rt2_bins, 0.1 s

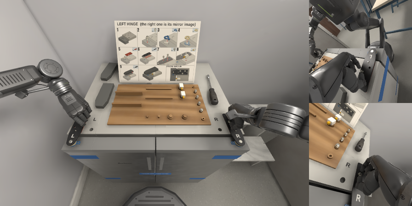R 412 -320 9, 3 -1 -100, 99 -16 3, 6, tips 17 32 106, 18 62 108, 7 44 71, -10 40 62, -22 39 57. L 413 308 10, -4 -3 -100, 70 71 -5, 7, tips 18 -31 106, 18 -62 108, 6 -43 71, -10 -41 63, -21 -40 56. Base. Head 0 43. Camera 129 0 465, 65 0 -76, 0 -100 0

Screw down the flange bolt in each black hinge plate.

0 128 128 128 128 128 155 238 128 128 128 128 128 128 128 129 128 128 128 128 127 128 128 128 128 128 128 129 156 237 128 128 128 128 128 128 128 128 128 128 128 129 128 128 128 128 128 128 128 128
